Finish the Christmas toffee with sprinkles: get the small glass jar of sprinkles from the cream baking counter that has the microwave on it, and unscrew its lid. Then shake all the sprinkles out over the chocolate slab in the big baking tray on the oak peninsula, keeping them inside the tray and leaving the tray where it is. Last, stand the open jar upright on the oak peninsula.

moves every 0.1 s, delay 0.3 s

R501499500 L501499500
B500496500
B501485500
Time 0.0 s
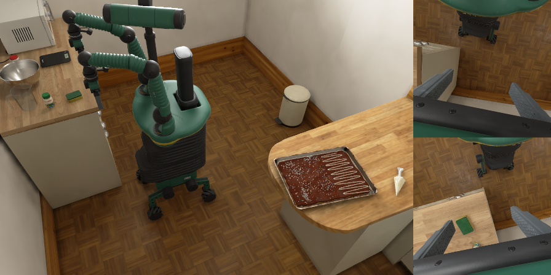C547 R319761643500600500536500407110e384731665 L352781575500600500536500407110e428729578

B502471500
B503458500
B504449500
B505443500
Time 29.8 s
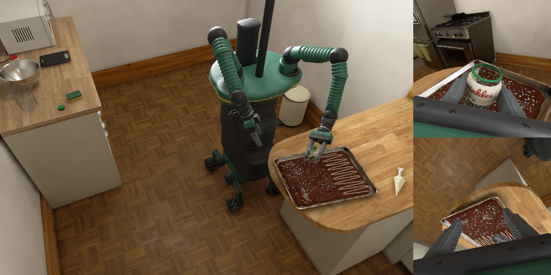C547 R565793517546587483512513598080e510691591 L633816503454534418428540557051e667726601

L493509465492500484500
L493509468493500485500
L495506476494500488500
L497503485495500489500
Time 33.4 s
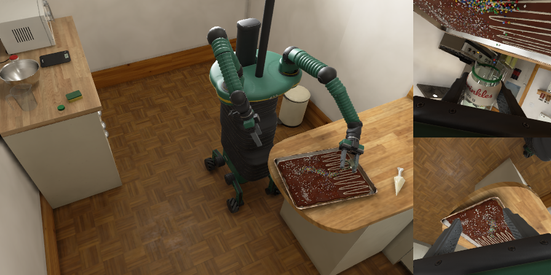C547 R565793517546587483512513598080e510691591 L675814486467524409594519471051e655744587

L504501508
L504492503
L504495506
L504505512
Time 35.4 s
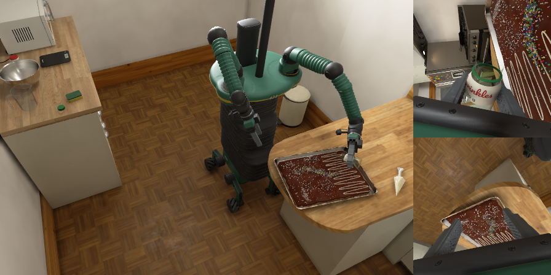C547 R565793517546587483512513598080e510691591 L679815493466523409518597518051e665740593

L500498502514491538500
L499500509510495525500e501498502
L499501518506498513500e501494503
L498503530506500510500
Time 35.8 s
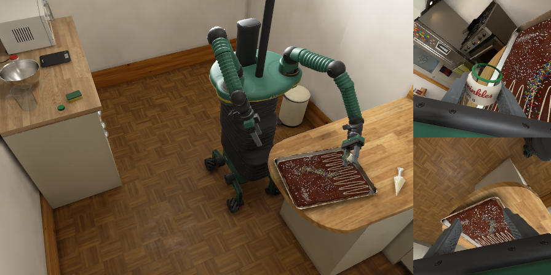C547 R565793517546587483512513598080e510691591 L679815493466523409456582537051e668740595

L497505540508502512500
L497506546509502514500
L497506549510502515500
L497506549510502515500
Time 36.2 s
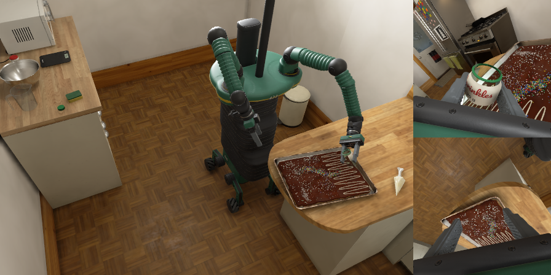C547 R565793517546587483512513598080e510691591 L679816502463525411433559544051e671736598

L496507549510503515500e509496510
L496507549509503515500e509499509
L496507549509502515500e511502510
L496507549510502516500e512504510
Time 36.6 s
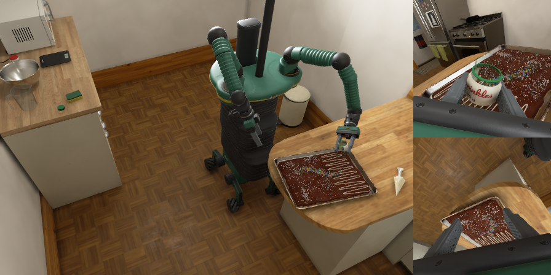C547 R565793517546587483512513598080e510691591 L678819520457529415424539552051e674732603

L496508548510503515500
L497513545507502511500
L497518539504501506500
L498520529502501503500
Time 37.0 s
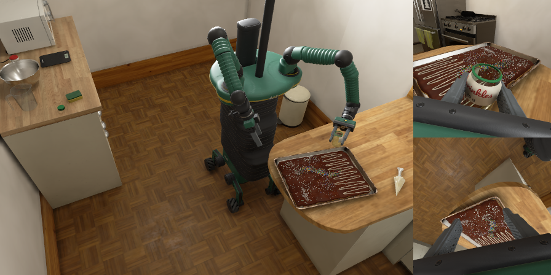C547 R565793517546587483512513598080e510691591 L676823540448530420419514557051e678732607

L499518519
L499515509
L499512504
L499506501
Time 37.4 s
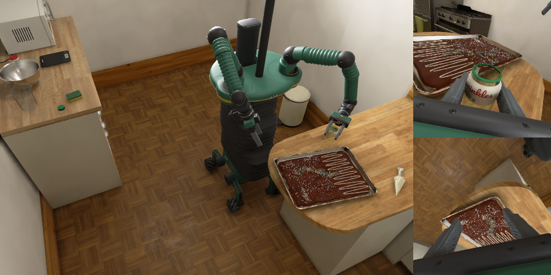C547 R566793517546587483512513598080e510691591 L675831557443529423419500559051e685739611

L499501501500500500534
L499500501
hold
L500497500
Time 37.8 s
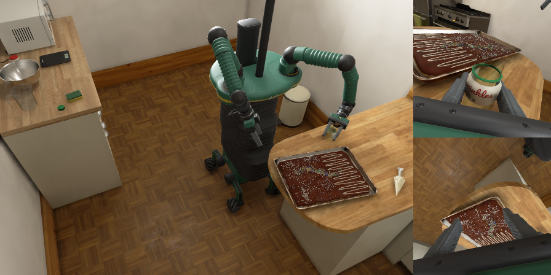C547 R566793517546587483512513598080e510691591 L675835558443529423420500560051e686742611

L500495502
L504493508
L510490515e502496504
L517485524
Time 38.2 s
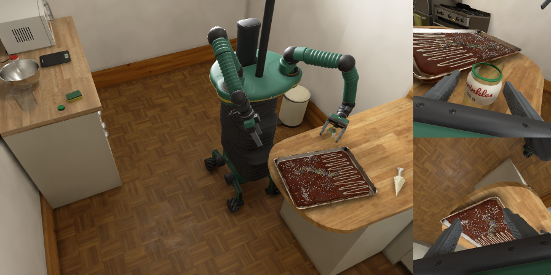C547 R566793517546587483512513598080e510691591 L675835558443529423420500560085e686742611

L522479531
L521470530
L517465525
L511469517
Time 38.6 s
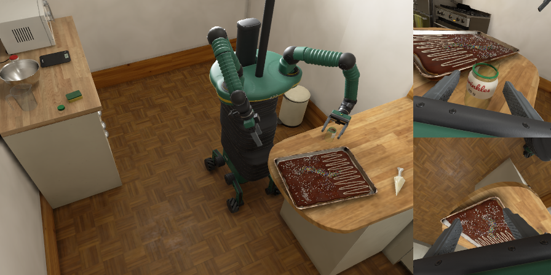C547 R565793517546587483512513598080e510691590 L679831564443530423420500559085e687739614

L506478510
L502488505
hold
hold
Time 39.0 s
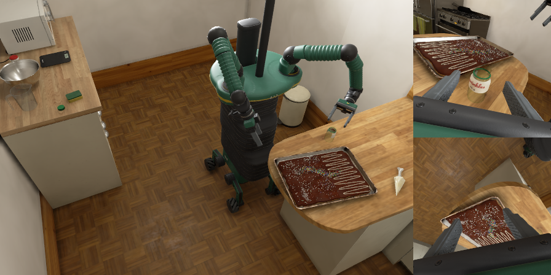C547 R566793517546587483512513598080e510691590 L687819575443530423419500559085e688730620

hold
hold
hold
hold
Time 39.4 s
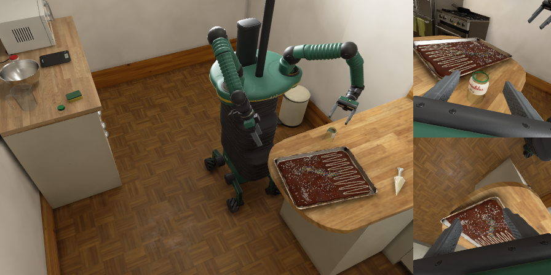C547 R566793517546587483512513598080e510691590 L688816576443529423420500560085e688729621

hold
hold
hold
hold
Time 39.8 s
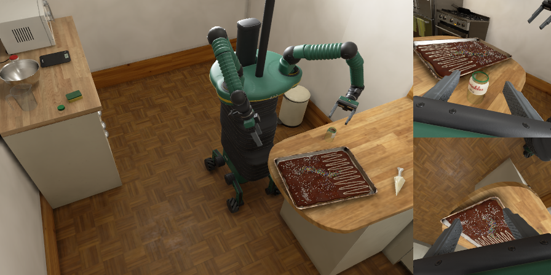C547 R566793517546587483512513598080e510691590 L688816576443529423420500560085e688729621

hold
hold
hold
hold
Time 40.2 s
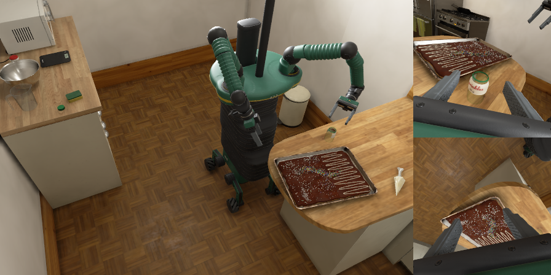C547 R566793517546587483512513598080e510691590 L688816576443529423420500560085e688729621

done
